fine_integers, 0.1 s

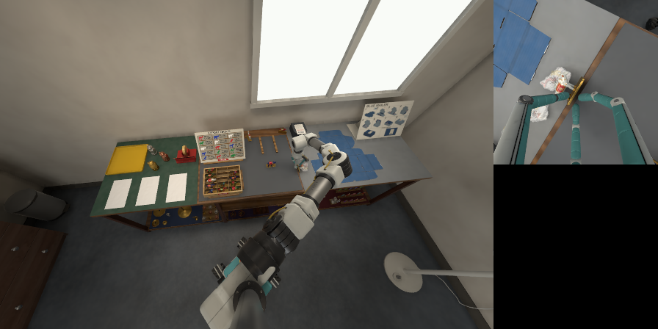R 252 -801 51, -13 -18 -98, 58 78 -22, 19, tips 0 -22 200, 11 6 199, -11 7 200. Base. Head -44 58. Camera 39 -62 1141, 38 -36 -85, -69 -72 0
25241,-80076,5058,-9613,-28990,3243,1923,0,-2194,19976,1115,624,19935,-1132,703,19954,0,0,0,-7650,10130

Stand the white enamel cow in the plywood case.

24828,-80596,3132,-9623,-29081,3215,1906,0,-2187,19979,1111,610,19940,-1117,706,19958,-5,6,1,-7631,10133
